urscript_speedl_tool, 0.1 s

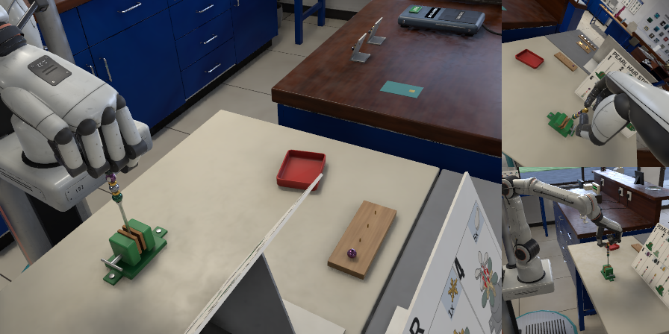R -239 391 519, 0 100 2, 92 1 -40, 6, tips 25 46 155, 25 87 157, 9 61 105, -14 57 94, -31 55 84. Camera 579, -5 61 79, 100 8 0

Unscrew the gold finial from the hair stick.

speedl(in_tool([-0.003, -0.004, 0.000, -0.01, -0.01, 0.93]), a=5)
rq_move(243)
set_thumb([0.000, 0.000, 0.000])
set_index([0.000, 0.000, 0.000])
set_middle([0.000, 0.000, 0.000])
set_ring([0.000, 0.000, 0.000])
set_little([0.000, 0.000, 0.000])
